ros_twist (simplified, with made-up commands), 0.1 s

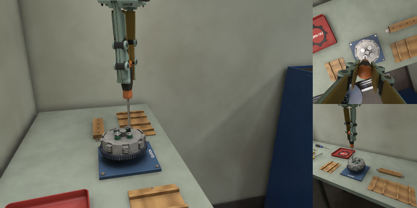R 775 -11 268, 0 0 -100, 21 -98 0, 31. Base. Camera 429 524 395, 42 -85 -32, -90 -44 0

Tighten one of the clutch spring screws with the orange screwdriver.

twist: {linear: {x: 0.003, y: 0.000, z: 0.000}, angular: {x: 0.03, y: 0.01, z: -1.50}}
gripper: {position: 0.021}
cmd_vel: {linear: {x: 0.000, y: 0.000}, angular: {z: 0.00}}
